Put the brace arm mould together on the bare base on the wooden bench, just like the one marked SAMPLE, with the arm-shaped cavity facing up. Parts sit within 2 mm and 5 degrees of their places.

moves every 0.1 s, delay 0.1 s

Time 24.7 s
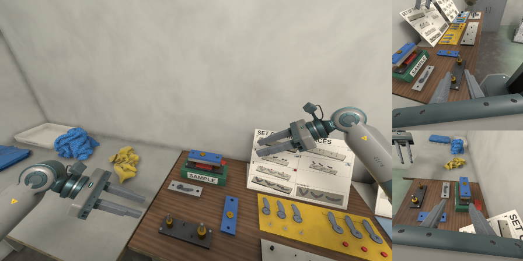C530 R560595375428563531539500592065e641600293 L458616325581558506507500400038e357619263

R477536556495505488500
R477535556496505488500
R477535556495504488500
R477536555495504489500
R477537554495505489500
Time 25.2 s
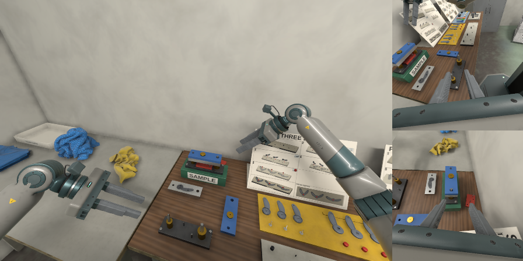C530 R550610399441576528544500590065e622598312 L458616325582558506507500400038e357619263

R477541550495505489500
R478545546496505489500
R480550540496504491500
R482553533497503492500
R485550524 L501499498
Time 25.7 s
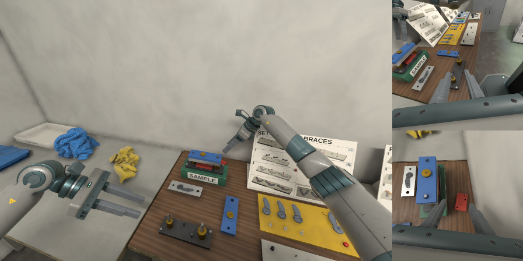C530 R541629421455586524549501587065e600593327 L458616324582558506507500400038e357619263

R488544516
R492533509
R495523505501501499500
R497512502 L501499499
hold
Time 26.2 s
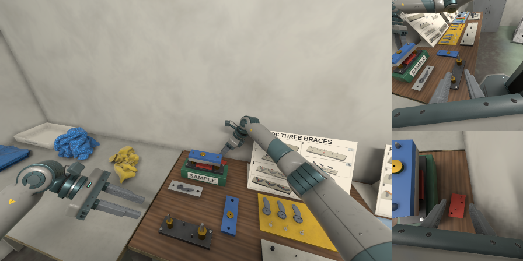C530 R535647428459588523550500587065e587594330 L458616324582557506507500400038e357619263

hold
hold
R501499499
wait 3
R501497498 L502499499
hold
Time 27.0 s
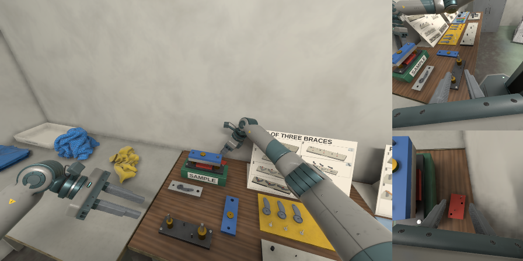C530 R535648429460588524550500586065e586595330 L458616324582557506507500400038e357619263

hold
hold
R500507499
R498514500
R497522501499500501500
R497525501
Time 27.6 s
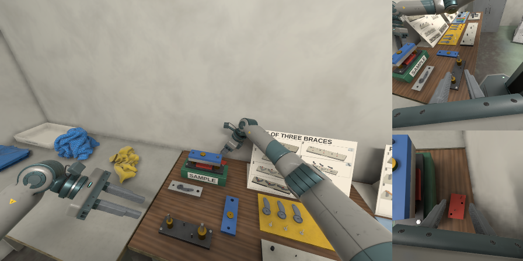C530 R535650429460588524550500586065e585595330 L458616324582557506507500400038e357619263

R497524501
R498520500
R499514499
R500510499
hold
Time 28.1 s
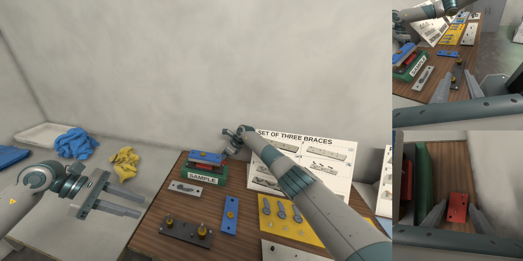C530 R534660429459588523550501586065e581598331 L458616324582557506507500400038e357619263

hold
R501500498
R501499498500500500460
R501499498500500500460
R501499498500500500460
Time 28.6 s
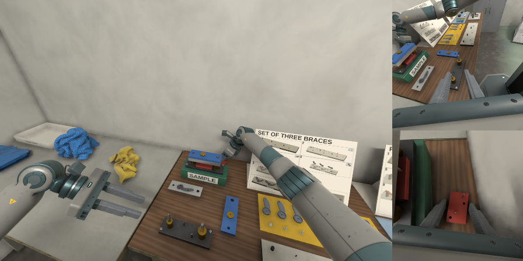C530 R533661430459588523550501586063e580598331 L458616324582557506507500400038e357619263

R501499498500500500490
R501499498500500500490
R501499499500500500490
hold
hold
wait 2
